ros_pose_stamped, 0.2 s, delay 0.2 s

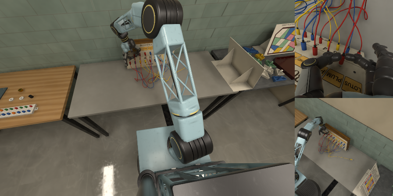R 834 190 166, 7 -30 -95, -22 93 -31, 7, tips 0 -18 158, 30 94 177, 0 12 160, -30 94 177. Base. Camera 8 193 782, 52 -8 -85, -14 -99 0
pose: {position: {x: 0.8341, y: 0.1903, z: 0.1659}, orientation: {x: -0.113, y: 0.981, z: -0.155, w: 0.017}}
gripper: {position: 0.0070}
thumb: {thumb_x: 0.0000, thumb_y: -0.0184, thumb_z: 0.1575}
index: {index_x: 0.0303, index_y: 0.0935, index_z: 0.1765}
middle: {middle_x: 0.0000, middle_y: 0.0119, middle_z: 0.1601}
ring: {ring_x: -0.0303, ring_y: 0.0941, ring_z: 0.1768}
base: {forward: 0.0000, left: 0.0000, turn_left: 0.000}

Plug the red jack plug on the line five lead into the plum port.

pose: {position: {x: 0.8319, y: 0.1895, z: 0.1641}, orientation: {x: -0.108, y: 0.982, z: -0.149, w: 0.044}}
gripper: {position: 0.0084}
thumb: {thumb_x: 0.0000, thumb_y: -0.0194, thumb_z: 0.1576}
index: {index_x: 0.0303, index_y: 0.0941, index_z: 0.1769}
middle: {middle_x: 0.0000, middle_y: 0.0130, middle_z: 0.1602}
ring: {ring_x: -0.0303, ring_y: 0.0940, ring_z: 0.1769}
